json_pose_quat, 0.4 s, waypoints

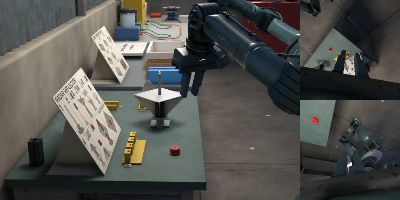R 345 -245 354, -23 24 -94, -70 -71 -1, 17. L 399 258 342, 22 -26 -94, 76 65 0, 22. Base. Camera 224 1381 664, 23 -93 -29, -97 -24 -2
{"right": {"position": [0.345, -0.245, 0.354], "rotation": [0.068, -0.911, 0.375, 0.156], "gripper": 0.017}, "left": {"position": [0.399, 0.258, 0.342], "rotation": [0.155, 0.415, 0.894, -0.073], "gripper": 0.022}, "base": [0.000, 0.000, 0.000]}

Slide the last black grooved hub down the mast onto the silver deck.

{"right": {"position": [0.345, -0.245, 0.353]}, "base": [0.002, 0.045, -0.081]}
